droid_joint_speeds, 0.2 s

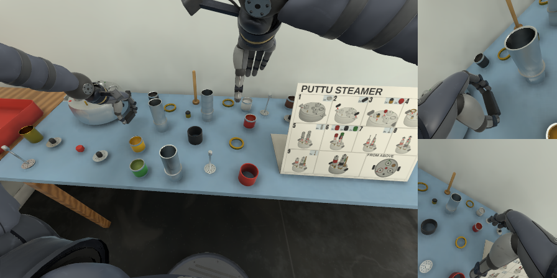R joints 111 13 -82 97 -105 96 -98, 508 36 308, 0 0 -100, 100 0 0, 96, tips 15 -12 123, 21 106 124, 4 106 125, -13 107 122, -28 104 102. L joints -38 133 -6 96 127 -6 6, 552 463 75, 1 0 -100, -100 0 -1, 52, tips 15 -14 125, 23 -80 126, 6 -80 125, -9 -40 60, -21 -40 54. Torso joints 621. Base. Head 14 49. Camera 126 20 529, 64 16 -75, 25 -97 0

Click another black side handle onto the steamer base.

[0.00, -0.01, 0.00, -0.02, 0.00, 0.00, -0.01, 0.00, 0.000, 0.000, 0.000, 0.000, 0.000, 0.000, 0.000, 0.000, 0.000, 0.000, 0.000, 0.000, 0.000, 0.000, 0.000, 1.04, -0.07, -0.52, 0.45, -0.04, -0.35, -0.09, 0.61, 0.000, 0.000, 0.000, 0.000, 0.000, 0.000, 0.000, 0.000, 0.000, 0.000, -0.005, -0.009, -0.001, -0.006, -0.009, -0.002, 0.000, 0.000, 0.00, 0.00, 0.00]
